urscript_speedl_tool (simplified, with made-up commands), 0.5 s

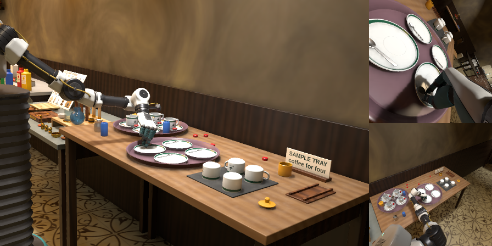R -150 493 1739, -20 97 -16, 63 0 -77, 0, tips 14 36 125, 16 52 126, 7 44 68, -10 42 61, -21 40 54. Base. Camera 1320, 1 22 98, 100 -5 0

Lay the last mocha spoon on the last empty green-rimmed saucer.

speedl(in_tool([0.000, -0.001, -0.001, 0.00, 0.00, 0.00]), a=5)
rq_move(220)
set_thumb([0.002, -0.012, -0.001])
set_index([-0.003, 0.029, -0.005])
set_middle([0.000, 0.000, 0.012])
set_ring([0.000, -0.003, 0.006])
set_little([-0.001, 0.000, 0.004])
set_base([0.000, 0.000, 0.000])
